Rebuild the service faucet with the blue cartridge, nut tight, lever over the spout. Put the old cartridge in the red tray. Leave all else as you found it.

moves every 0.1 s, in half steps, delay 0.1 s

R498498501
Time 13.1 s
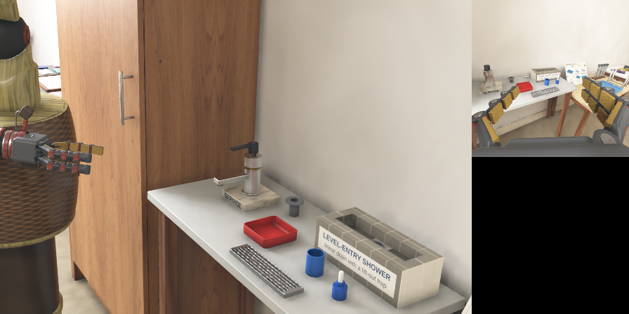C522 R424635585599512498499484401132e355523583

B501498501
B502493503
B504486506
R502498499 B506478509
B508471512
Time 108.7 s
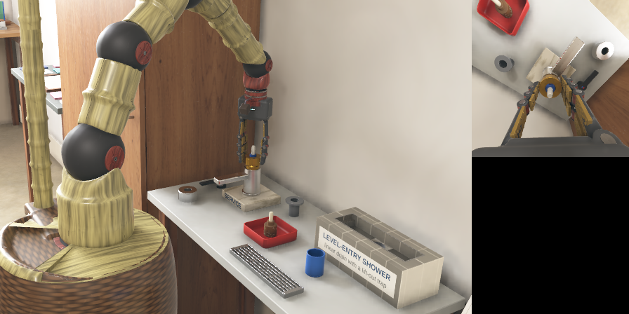C522 R518671688500600500417500556047e469543616

R501496498500628500500
R501496498500628500500
R501496498500626500500
R501496498500626500500
R501496498500628500500
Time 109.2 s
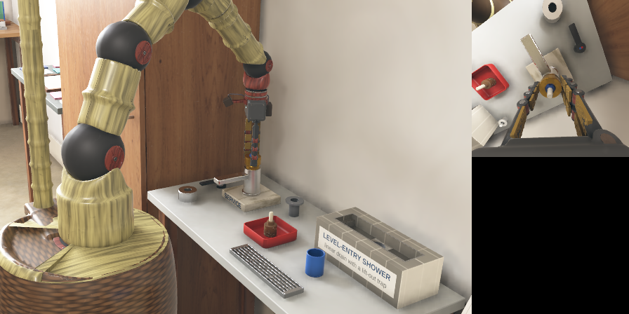C522 R518671688500600500515500599047e469543616

R501496496500628500500
R501496496500628500500
R501496496500626500500
R501496496498626501500
R501496496498628501500
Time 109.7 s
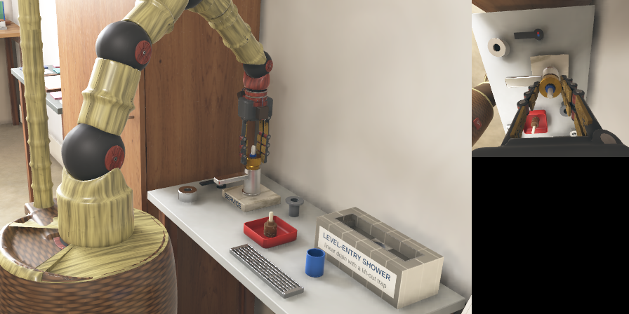C522 R518671688500600501596500529047e469543616

R501496496498620501510
R501496496500578500508
hold
hold
R499496496500500500500
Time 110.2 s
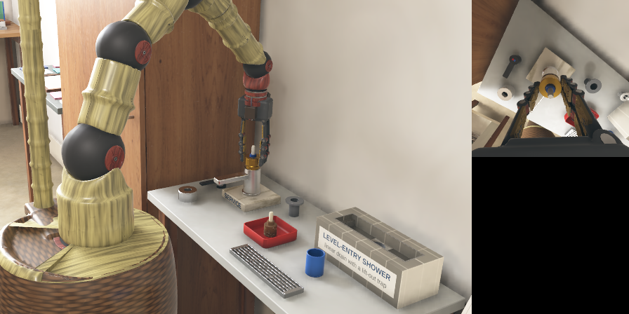C522 R518671688500600500592500462048e469543616

hold
hold
hold
R499496496500490500500
R499496496500450500500
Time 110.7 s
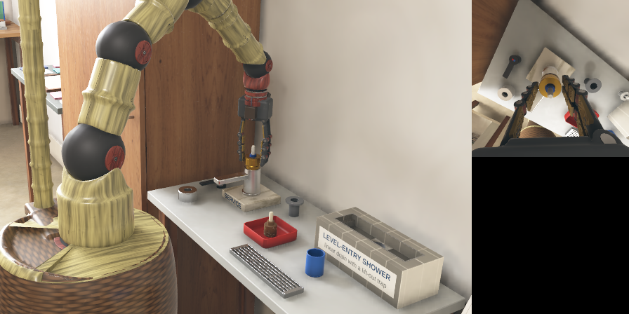C522 R518671688500600500592500462055e469543616

R499496496500404500500
R499496498500378500500
R499496498500374500500
R499496496500374500500
R499496496500372500500
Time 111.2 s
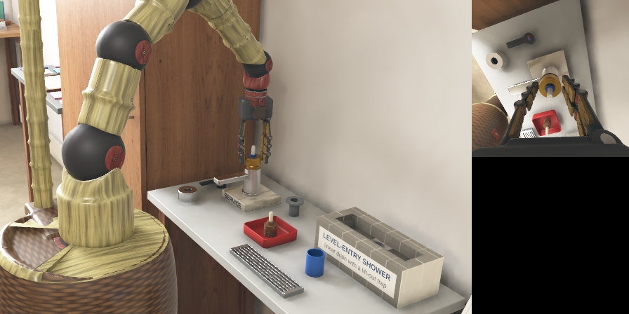C522 R518671688500600500593500538055e469543616

R499496496500372500500
R499496498500374500500
R499496496500374500500
R499496498500372500500
R499496496500372500500
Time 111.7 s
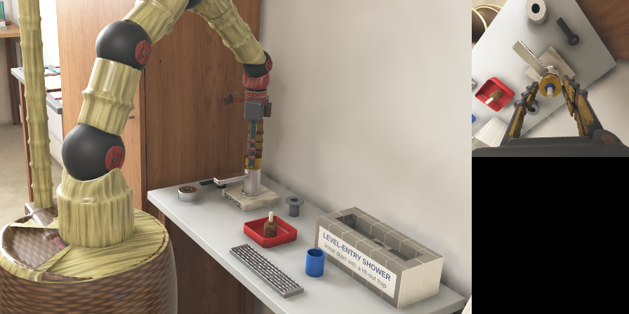C522 R518671688500600500495500600055e469543616

R499496498501372502500
R499496496501374502500
R501496498502374499500
R501496496502374499500
R499496496500372500500
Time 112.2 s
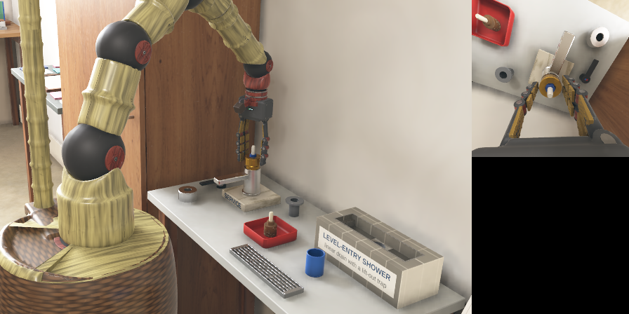C522 R519671688500600500408500539055e469543616

R499496498500372500500
R499496498502372499500
R499496498502374499500
R499496496501374498500
R499496496499374498500
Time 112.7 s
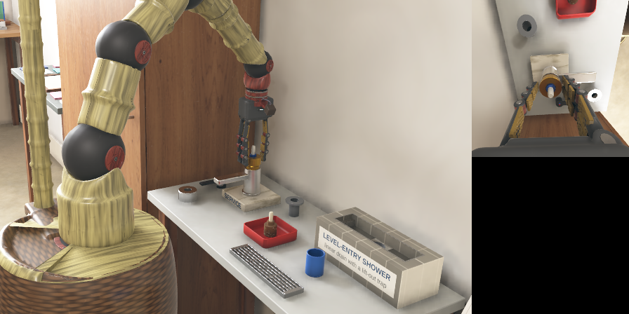C522 R519671688500600500418500442055e469543616

R499496496500372500500
R499496498500372500500
R499498498502372499500
R498496499502374499500
R499496496500382500483
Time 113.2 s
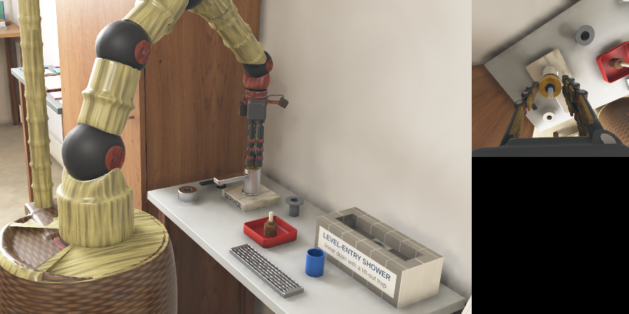C522 R519671688500600500528500404055e469543616

R499496496500422500500
hold
hold
hold
hold
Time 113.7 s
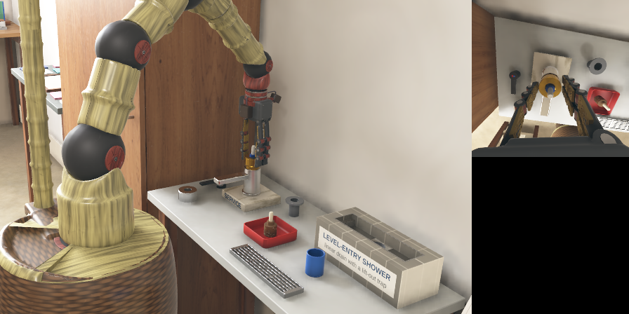C522 R518671688500600500567500426050e469543616

hold
hold
hold
hold
hold
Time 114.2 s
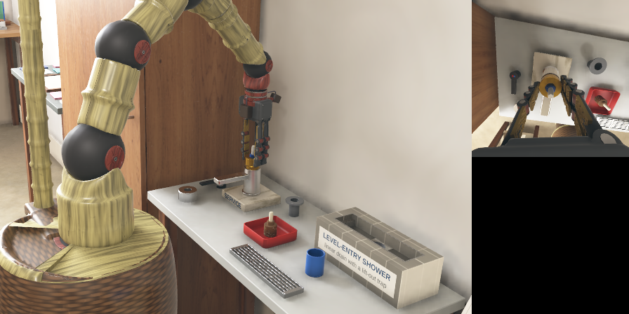C522 R518671688500600500567500426047e469543616

hold
R501496496500506500500
R501496496500544500500
R501496496500588500500
R501496496500612500500
R501496496500618500500
R501496496500618500500
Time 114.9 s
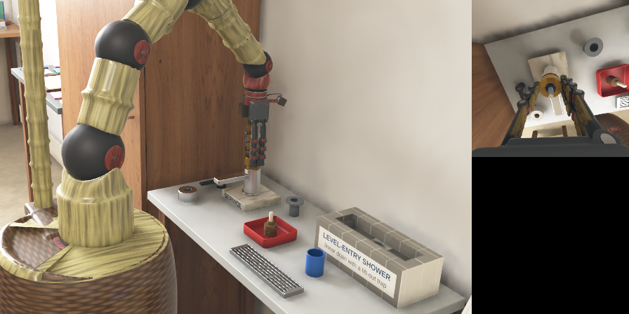C522 R518671688500600500514500401047e469543615

R501496496500614500500
R501496496500602500500
R501496496500588500500
R501496496500580500500
R499496496500580500500
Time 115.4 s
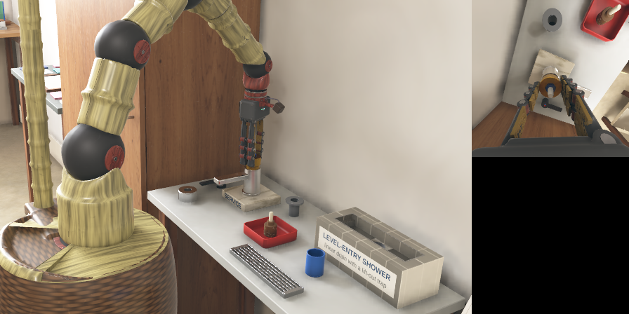C522 R518671688500600500433501426048e469543615

R499496496500582500500
R499496498500582500500
R499496498500580500500
R499496498500580500500
R499496498500580500500
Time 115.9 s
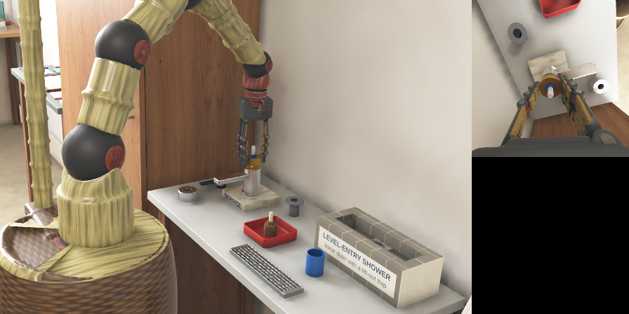C522 R518671688500600500401500485048e469543616

R499496498500580500500
R499496496502580499500
R499496498502576499500
R501496498500550500500
hold
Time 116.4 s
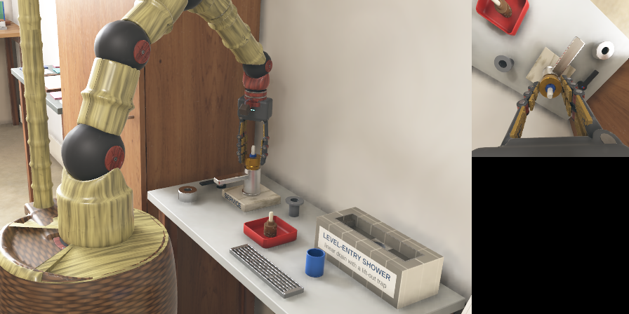C522 R518671688501600500410500543048e469543615

R499496498500506500500
Re509490516
hold
hold
R499496498500502500511
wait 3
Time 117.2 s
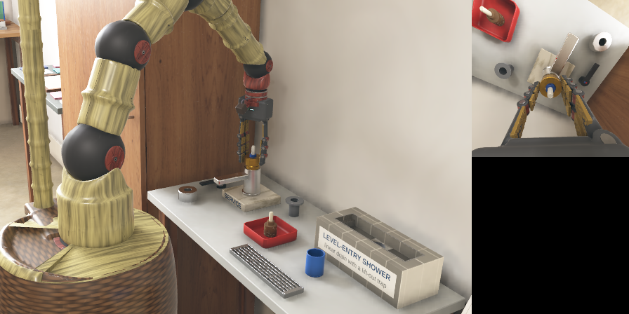C522 R518671688500600500414500551047e469544616

hold
hold
hold
hold
R499486496
R499474496
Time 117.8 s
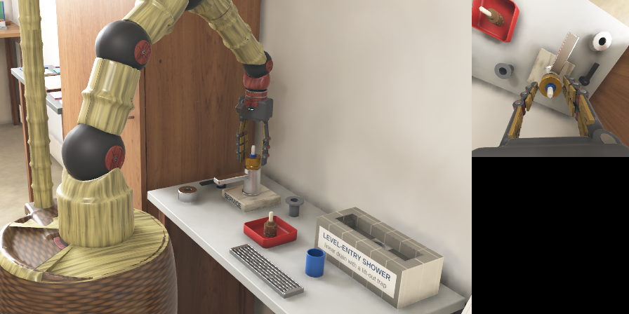C522 R518671688500600500414500552058e469543616

R499452496
R497438497502496499500
R488432495503486495500
R474438491502472493518
R452454487502450487500
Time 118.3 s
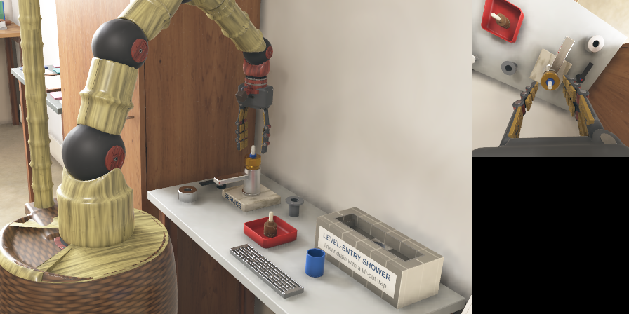C522 R517659687502600501411501546058e463536610

R437476484502430480500
R423500481501412475500
R418518483500402471500
R419532487494398466500
R420542491489398464500
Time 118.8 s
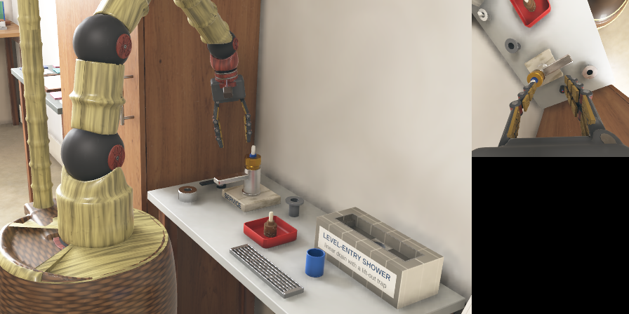C522 R502657684517598508403518486070e451529602

R423552494485400463500
R426558497482402462500
R429560499477404459500
R428560497474406456500
R426558497469408453500
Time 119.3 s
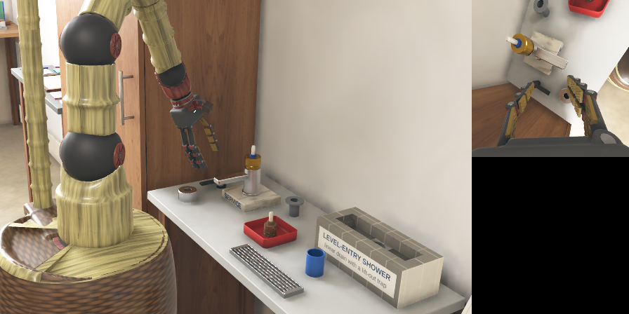C522 R482671684538590519460535415076e439531602

R429558499467412452500
R438550502470422455500
R448544501474436462500
R464528498479456473500
R478516496487472483500
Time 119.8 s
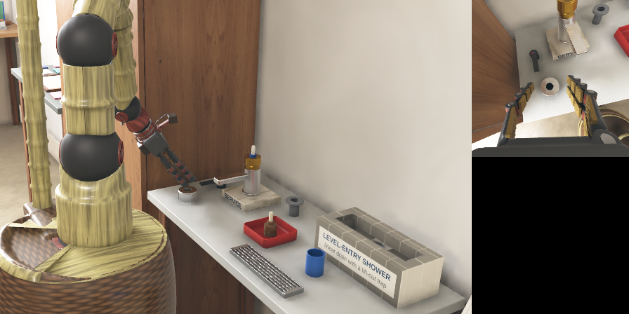C522 R465685684555578530538509408076e427542609

R491506497496486493500
hold
R499496498500500500500
hold
hold
